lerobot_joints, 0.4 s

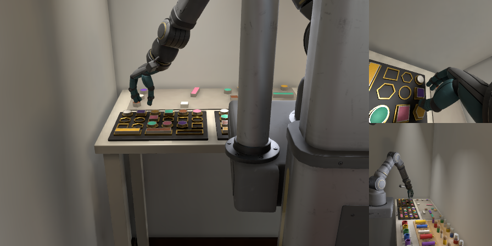R joints -50 36 5 107 27 0 -31, 339 413 56, -1 0 -100, 55 84 0, 32, tips 12 17 105, 18 62 106, 4 62 106. Torso joints 501. Base. Camera -618 224 430, 91 7 -42, 7 -100 -2
{"j1.pos": -49.6, "j2.pos": 36.1, "j3.pos": 4.7, "j4.pos": 107.4, "j5.pos": 26.8, "j6.pos": -0.1, "j7.pos": -31.0, "grip.pos": 40, "thumb_x.pos": 12.5, "thumb_y.pos": 17.3, "thumb_z.pos": 104.6, "index_x.pos": 18.2, "index_y.pos": 61.8, "index_z.pos": 105.7, "middle_x.pos": 3.7, "middle_y.pos": 62.2, "middle_z.pos": 105.5, "t1.pos": 501.0, "forward.pos": 0.0, "left.pos": 0.0, "turn_left.pos": 0.0}

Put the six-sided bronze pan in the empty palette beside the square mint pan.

{"j1.pos": -56.2, "j2.pos": 48.4, "j3.pos": -8.3, "j4.pos": 85.5, "j5.pos": 28.7, "j6.pos": 10.2, "j7.pos": -24.6, "grip.pos": 40, "thumb_x.pos": 12.6, "thumb_y.pos": 17.2, "thumb_z.pos": 104.6, "index_x.pos": 18.1, "index_y.pos": 61.9, "index_z.pos": 105.7, "middle_x.pos": 3.7, "middle_y.pos": 61.8, "middle_z.pos": 105.5, "t1.pos": 501.1, "forward.pos": -0.1, "left.pos": 0.1, "turn_left.pos": 0.0}
